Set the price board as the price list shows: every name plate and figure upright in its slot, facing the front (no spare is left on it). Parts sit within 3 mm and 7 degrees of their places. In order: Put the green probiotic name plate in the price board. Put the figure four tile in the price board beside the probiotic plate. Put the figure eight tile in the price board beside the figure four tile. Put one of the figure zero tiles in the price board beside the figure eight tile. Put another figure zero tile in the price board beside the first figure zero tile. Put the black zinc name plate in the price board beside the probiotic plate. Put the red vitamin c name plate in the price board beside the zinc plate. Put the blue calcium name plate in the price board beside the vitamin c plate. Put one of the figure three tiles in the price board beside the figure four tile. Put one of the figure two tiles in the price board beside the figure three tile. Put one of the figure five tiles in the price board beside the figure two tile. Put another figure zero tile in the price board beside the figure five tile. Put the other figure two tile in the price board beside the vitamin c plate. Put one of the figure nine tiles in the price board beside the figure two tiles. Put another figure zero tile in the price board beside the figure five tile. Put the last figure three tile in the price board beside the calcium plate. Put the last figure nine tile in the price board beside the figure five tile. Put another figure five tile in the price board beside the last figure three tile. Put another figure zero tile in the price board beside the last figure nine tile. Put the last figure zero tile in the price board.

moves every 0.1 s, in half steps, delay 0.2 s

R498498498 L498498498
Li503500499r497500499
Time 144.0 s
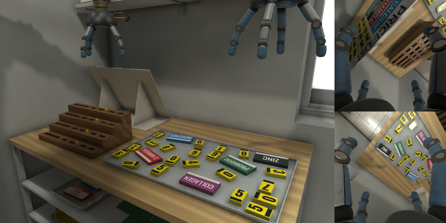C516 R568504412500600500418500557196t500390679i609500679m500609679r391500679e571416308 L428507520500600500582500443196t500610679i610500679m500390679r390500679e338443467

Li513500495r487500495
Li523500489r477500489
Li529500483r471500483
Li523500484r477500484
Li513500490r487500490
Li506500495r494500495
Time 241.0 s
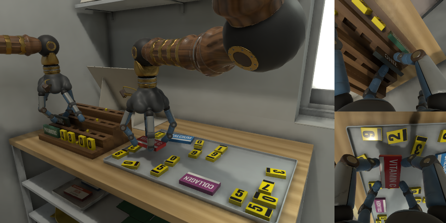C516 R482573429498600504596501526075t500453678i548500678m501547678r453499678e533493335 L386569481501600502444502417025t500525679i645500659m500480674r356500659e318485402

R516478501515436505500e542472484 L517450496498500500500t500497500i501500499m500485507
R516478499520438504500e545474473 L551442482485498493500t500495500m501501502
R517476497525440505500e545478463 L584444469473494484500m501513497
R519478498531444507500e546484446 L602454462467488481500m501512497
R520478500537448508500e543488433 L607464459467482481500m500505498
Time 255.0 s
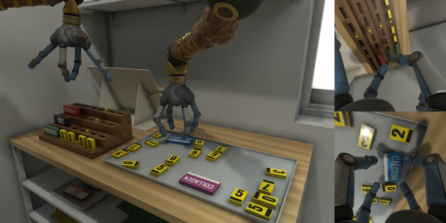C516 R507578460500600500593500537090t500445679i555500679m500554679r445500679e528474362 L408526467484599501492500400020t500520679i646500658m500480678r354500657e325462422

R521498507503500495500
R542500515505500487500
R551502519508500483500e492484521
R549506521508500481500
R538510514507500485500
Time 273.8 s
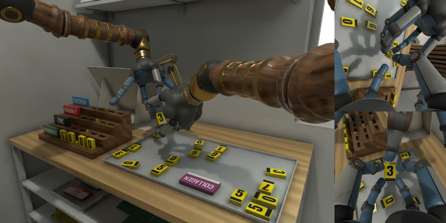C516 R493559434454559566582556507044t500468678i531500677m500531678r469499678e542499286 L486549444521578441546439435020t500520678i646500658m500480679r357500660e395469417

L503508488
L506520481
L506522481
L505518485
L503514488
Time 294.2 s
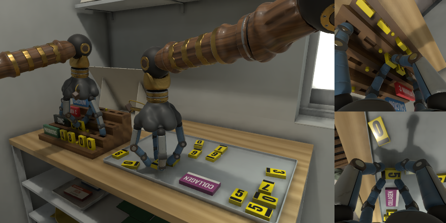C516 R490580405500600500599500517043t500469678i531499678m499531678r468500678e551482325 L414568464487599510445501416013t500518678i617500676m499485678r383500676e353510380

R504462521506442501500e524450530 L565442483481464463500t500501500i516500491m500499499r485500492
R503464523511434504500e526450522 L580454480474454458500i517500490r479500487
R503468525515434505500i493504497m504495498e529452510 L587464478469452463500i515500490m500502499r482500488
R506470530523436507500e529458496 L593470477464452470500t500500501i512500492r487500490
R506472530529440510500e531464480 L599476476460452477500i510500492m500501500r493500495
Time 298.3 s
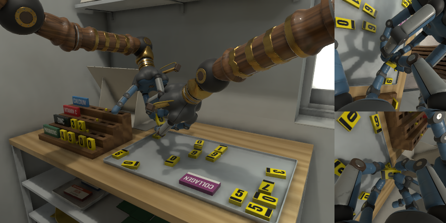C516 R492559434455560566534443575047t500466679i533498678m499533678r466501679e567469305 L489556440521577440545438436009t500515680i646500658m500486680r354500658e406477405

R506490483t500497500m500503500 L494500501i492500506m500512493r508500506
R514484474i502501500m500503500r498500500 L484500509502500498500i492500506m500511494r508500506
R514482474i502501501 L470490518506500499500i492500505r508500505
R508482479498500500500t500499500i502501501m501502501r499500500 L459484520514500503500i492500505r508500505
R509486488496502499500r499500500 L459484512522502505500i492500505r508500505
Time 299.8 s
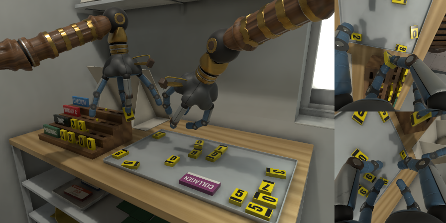C516 R509557433469583546555477580057t500462679i538500679m500538679r462500679e571457313 L457550446505600505531503405007t500513679i616500677m500486679r384500677e371507384

R531528537461534490500e465486605 L421500497530546511500e454540421
R530530539464534488500 L423502498525550509500e469540407
R527532536464534486500 L425506498521552508500
R524532534468532485500 L430510503517552506500
R522534533473530484500 L436514505513552505500
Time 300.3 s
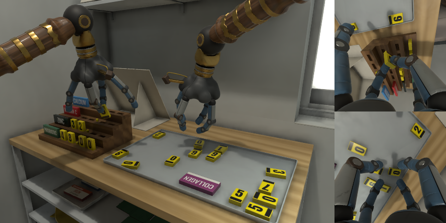C516 R519566442487597518578499563057t500462679i538500679m500538679r462500679e562454340 L436549446508595530486530406007t500513679i616500677m500486679r384500677e359520359

R520536529479526485500 L441530510511550504500
R517538524483522486500 L449550518508546502500
R513532515490512492500 L472558518506528501500
R507524508497504495500 L494554517
R506512501 L505532507
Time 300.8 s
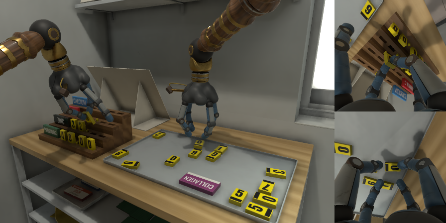C516 R525576449499600500590501544057t500462679i538500679m500538679r462500679e546457358 L423559450520593532448538423007t500513679i616500677m500486679r384500677e361523339

L502510500500500500500
hold
hold
hold
hold
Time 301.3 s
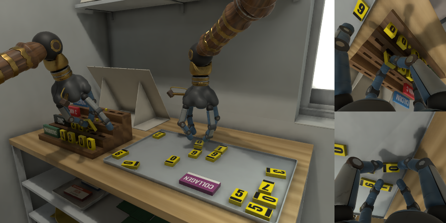C516 R526578450500600500590500544057t500462679i538500679m500538679r462500679e545458359 L424563452520593532448538424007t500513679i616500677m500486679r384500677e361523340

R498498500
L498500500
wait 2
R500510500500498500500e486504509 L500506498501500504500
R502522500e479510512 L501514496500500508500
R500528500500498500500e478518510 L498512498499500506500
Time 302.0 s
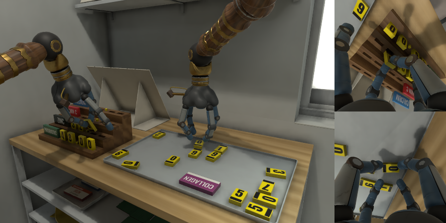C516 R526578450500600500590500544057t500462679i538500679m500538679r462500679e545458359 L424564452519593532448538424007t500513679i616500677m500486679r384500677e361523340

R498528498e478518508 L496506499
R497520497 L496500499502500502500t500494497m500512493
R498512498t500503500i497500500m500496500r503500500 L496500499505498507500
R498508498t500508500i492500500m500494500r509500500 L505502495509494514500
Rt500510500i489500500m500494500r510500500 L510502490514490519500
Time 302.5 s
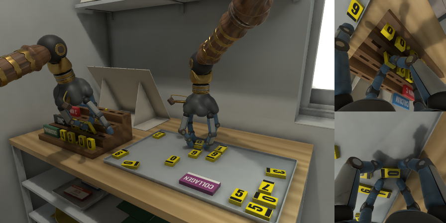C516 R526585450500600500589500545057t500462679i538500679m500538679r462500679e541462361 L424566452515593533446535424007t500513679i616500677m500486679r384500677e361523341

R497502497t500505500i495500500m500494500r506500500 L508500490511492515500
Rt500501499i498500499m500496499r503500499 L502500492
Rt500504497i495500496m500491496r508499496 L498500498497500503500
Rt500506497i492501496m500490495r510500495 L500500502491502504500
Rt500506497r510499496 L502500509484502507500
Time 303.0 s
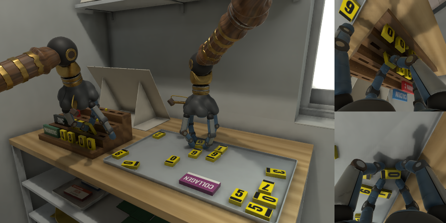C516 R526586450500600500589500545045t500468679i532499679m500532679r467500679e540462361 L425567450502592539446534423007t500514680i616500677m500487679r384500677e362523341

Rm502494498 L504502511479500510500e469474618
R498494498i494504497m503496498r508496497 L508504512474500515500
R497484497 L507504514472500517500t500495498m500509496
R498472498r509495497 L510506512477500513500t500498499m500503499
R498466498 L508510510481500510500t500501500m500499500
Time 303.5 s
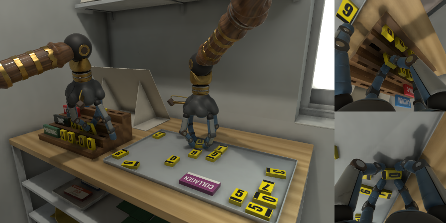C516 R526585450500600500589500545041t500470678i530498677m498530678r469502678e541462361 L427568453491597521443512419007t500514680i616500677m500487678r384500677e357516369

R500474498i495504498m504495498r508494496 L502504502489500506500t500501500m500499500
L498500498t500501499m500497500
Lt500501499m500496500
R497498497 Lt500502499m501495500
Lm501495501
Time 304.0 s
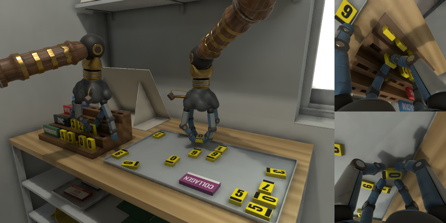C516 R526580450500600500589500545041t500470678i530498677m498530677r469502678e544459360 L428569454485598513443502418010t500516680i616500677m499487678r384500677e359512377

Ri494505498m505495498r508493496 Lt500501500m501494502
R498496498502500500500 L500494498
R493484496505500503500 L502470498m501493503
R488472491509500506500e527486479 L509444498497498497500t500503500i507500497m501490503r493500497
R483462484523496515500e556482449 L529438496482490478500t500502500i517500491m500497501r483500491
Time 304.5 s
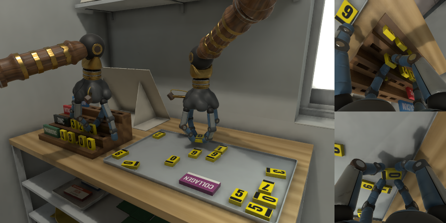C516 R525579450499600502589500545041t500469678i530499678m498530677r469501678e546459358 L428567454486598513443502418017t500518679i616500677m500482678r384500677e359512378

R476460479538492524500i494506497m506495498r508494497e575496408 L550442494470480459500i520500488m500501500r481500489
R469462471545488528500 L563454493463472455500i520500486r484500489
R462466467549484529500 L567464494458468458500r486500489
R456468468552476525500 L573470495454462466500i509500493r489500491
R452472467554470518500e519550383 L579476492450456475500i505500496
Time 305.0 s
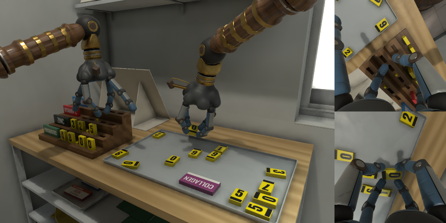C516 R518569445478592533585501553041t500470678i530499678m498530677r469501678e563460332 L443553452517598486460494408021t500520680i640500662m500480679r362500664e363508386

R447474468554466507500e508540404 L584482491449454489500r496500497
R445478468553462499500e503528427 L586486490448454503500i501500499
R445482470550460488500e504512454 L584488487451454518500
R449484473545460479500e507498477 L583492487455454529500
R454486476538464477500e506492493 L575496485462458535500i502500498
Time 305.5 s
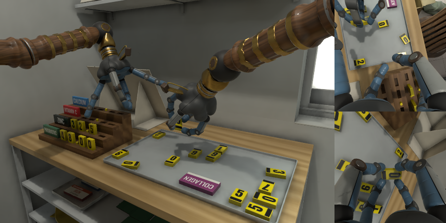C516 R504562438459568561562472573041t500470678i530499678m498530677r469501678e567469307 L467548449533583455501452412020t500520680i645500659m500481679r354500657e379496398

R461490481527470477500e503492503 L565500483469464540500
R466490487518478481500e501498506 L555502481476472536500
R467492491510486490500 L547504481487482524500
R475492495505494497500 L532504484495490513500
hold
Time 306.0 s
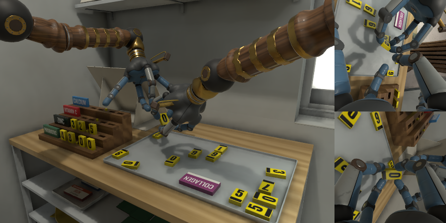C516 R494559434455561565536445576041t500470678i530499678m498530677r469501678e567470303 L484548444522578441543438435020t500520680i644500659m500481679r354500658e401479407

L499500496
R494498499
hold
R497498497500500498500 L499502496500500500500
L506510491498500502500
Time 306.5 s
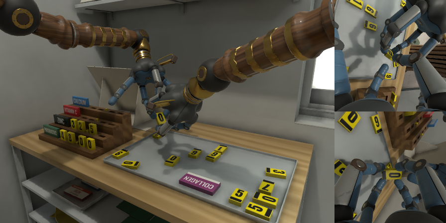C516 R493559434454560565535445576041t500470678i530499678m498530677r469501678e566471303 L486549444522578441545439435020t500520680i644500659m500481679r354500658e403478406

L509516488
L507518485
L503518484
R496498499 L503512488
L500506492t500494500i502500498m500505500
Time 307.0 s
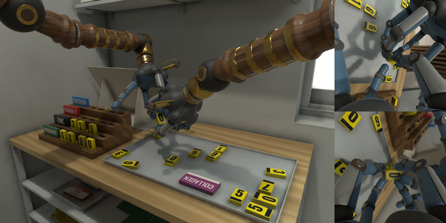C516 R493559434455560565535445575041t500470678i530499678m498530677r469501678e566472302 L489554441521577440546438436020t500520680i644500659m500481679r354500658e407476406

L499502494
Rt500503499i497503499m503497499r505497498 L497500493t500493499m500506499
R497496497t500501500i499500500m501500500r501500500 L497496495t500499499i502500498m500506500
R497494497t500499500i501500500m500501500r499500500 Lm500505500
Rt500498500i502501500m500502500r498499500 Lt500496498m500503498
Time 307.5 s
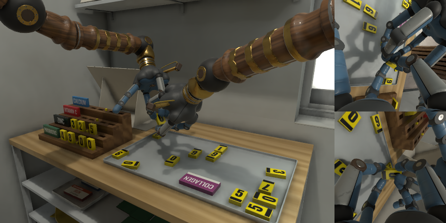C516 R493559434455561565535445576042t500469678i531498678m498530678r468502678e566472302 L490555440521577440546438436010t500515680i644500660m500486679r354500658e407476405

Rt500497500i503501500m501502500r498499500 Lt500491496i499500500m500506495r505500504
Rm501502500 Lt500490495i495500504m500507494r507500506
R501496494t500497500i503500500m501503500r498499500 L495498497t500492496i492500506m500509494r508500506
R508488483i502500500 L491500502t500494497i494500505r508500506
R511486478t500498500i502501500r498499500 L484498509502500502500i496500503r508500506
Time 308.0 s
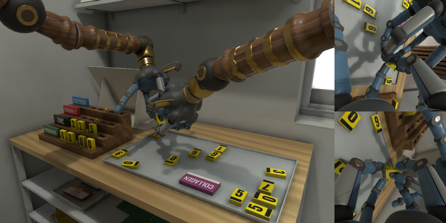C516 R493558434455560565535445575048t500466678i534499678m498533678r466502679e566472302 L490555440521577440546438436008t500513678i637500665m500486679r359500662e407476405

Rt500498500i502501500m501502500r498499500 L470488516507500504500i498500501r508500505
Rm501502500 L462484516514500503500m500510495r508500505
Ri502501501m501502501 L461488508522502505500r508500505
Rr499500500 L468488497525504505500i496500502r508500505e453544482
L473488492527504506500i495500503r509500505e457540483
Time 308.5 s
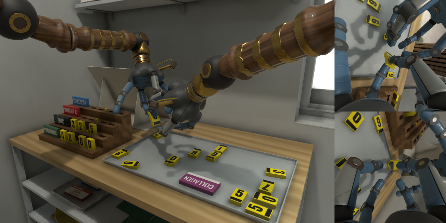C516 R495557431455560565535445575055t500463678i537500678m499537678r463500679e568470299 L483553444518584449547447430008t500513679i629500671m500486679r372500671e398483404

L473490494527504506500i494500503r508500504
L464490494533508507500i495500503r506500503
L453488492541512509500
R499494496t500499500i501500500m500501500r499500500 L443488490545516510500i496500502r503500501
R507482485498500498500 L431488487549526510500
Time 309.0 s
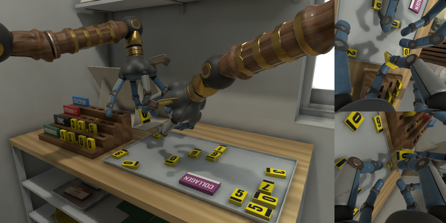C516 R495557431455560565535445575055t500463678i538500679m500537679r462500679e568469300 L473551444510597477545475414008t500513679i622500675m500486679r383500677e384497395

R516474481493500494500 L423490486551534511500
R510480502477498483500e514460548 L423494486547540510500
R498494530461498471500e506452614 L425496488539544510500i498500500
R490506555456496466500e485466646 L428502491530548511500e450540426
R486512567457494464500e458492650 L434506494523550509500i498500501e465540413
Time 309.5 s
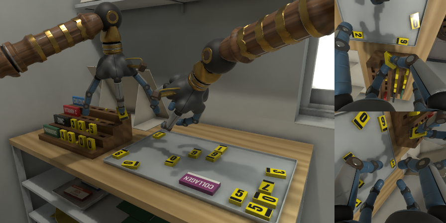C516 R498554431462575554528453584057t500462678i539500679m500538679r462500679e570462308 L454548442503598519515518403008t500513679i618500676m500486679r385500677e366512377

R482514566460492465500e438508646 L438508495519550508500
R482518564465492470500e424516637 L444510494515548505500
R480520565469490473500e411518630 L450512493511548504500
R478524567473486474500e400520622 L455518499509544504500
R480528567478484477500e395522609 L466530505508536502500
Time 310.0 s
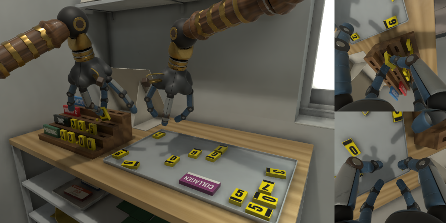C516 R496559446482595525512477597057t500462678i539500679m500538679r462500679e559462337 L440550442511594532473533410008t500513679i617500677m500486679r385500677e360520356

R480532567481484482500e391516597 L471540510506530501500
R480534563485484485500e394502594 L479540510506522501500
R480536555490482488500e401494581 L492534509
R482536554494482491500e399492571 L503528507
R485536552495484493500e390492566 L505522507500500500500
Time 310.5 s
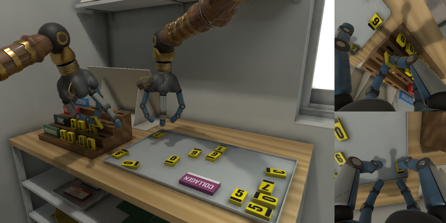C516 R491568465497600503493497600057t500462678i539500679m500538679r462500679e527466369 L433560444519593533448538424008t500513679i616500677m500486679r385500677e363524338

R487538542497488495500 L502514502
R489534530501492496500
R495522515
hold
Lt500495498i499500500m500511494
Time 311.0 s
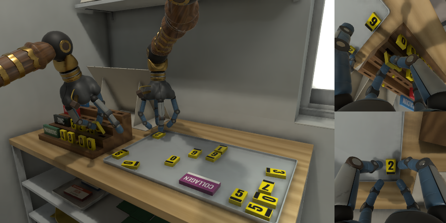C516 R488578476500600499483501599057t500462678i539500679m500538679r462500679e504465381 L433564445519593532448537423008t500513679i616500677m500486679r385500677e362523339

R501498496502500500500 L501500496
R498498498502500500500
R496500509508500502500 L503502497497500503500
R494502519516500503500 L505502497497502505500
R492506527520500504500 L503506497497502503500
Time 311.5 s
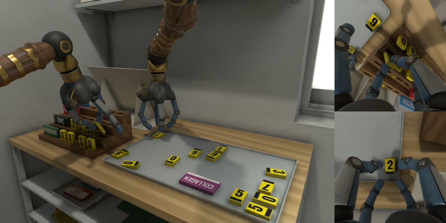C516 R488578477500600502483498598057t500462678i539500679m500538679r462500679e505465380 L434564445518593532447536423008t500514680i615500677m500487678r385500677e362523340

R494510527520500502500 L501510496
R496514520516500501500 L498508498
R498516510512500503500 L496502499
R497512503 L494500499502500502500
Rt500499501 L498500500505498507500
